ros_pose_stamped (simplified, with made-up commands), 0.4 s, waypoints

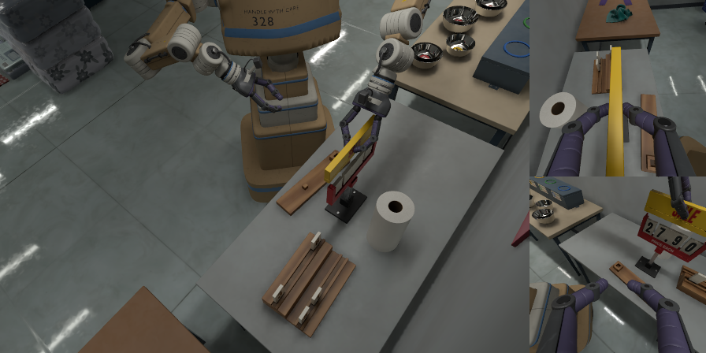R 434 -54 932, 17 74 -65, 98 -18 5, 27, tips 0 -22 146, 0 22 147. L 640 118 947, 51 -48 -72, -70 -71 -3, 10, tips 0 12 145, 0 -14 146. Base. Camera 1207 -84 1706, -55 -3 -83, 9 99 -10
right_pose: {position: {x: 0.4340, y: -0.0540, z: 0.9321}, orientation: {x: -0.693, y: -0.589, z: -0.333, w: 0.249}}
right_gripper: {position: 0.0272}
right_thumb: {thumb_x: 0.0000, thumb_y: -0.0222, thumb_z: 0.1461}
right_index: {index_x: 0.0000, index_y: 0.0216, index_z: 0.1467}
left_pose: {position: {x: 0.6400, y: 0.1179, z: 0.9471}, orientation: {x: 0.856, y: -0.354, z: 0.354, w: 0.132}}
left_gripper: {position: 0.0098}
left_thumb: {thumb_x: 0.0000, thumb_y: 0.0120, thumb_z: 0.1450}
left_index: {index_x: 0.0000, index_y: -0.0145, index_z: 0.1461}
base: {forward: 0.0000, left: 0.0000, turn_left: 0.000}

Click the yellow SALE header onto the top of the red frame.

right_pose: {position: {x: 0.4340, y: -0.0539, z: 0.9322}, orientation: {x: -0.693, y: -0.589, z: -0.332, w: 0.249}}
right_index: {index_x: 0.0000, index_y: 0.0215, index_z: 0.1468}
left_pose: {position: {x: 0.6485, y: 0.1256, z: 0.9338}, orientation: {x: 0.857, y: -0.352, z: 0.355, w: 0.126}}
left_gripper: {position: 0.0000}
left_thumb: {thumb_x: 0.0000, thumb_y: -0.0181, thumb_z: 0.1269}
left_index: {index_x: 0.0000, index_y: 0.0315, index_z: 0.1122}
base: {forward: -0.0001, left: 0.0002, turn_left: 0.000}
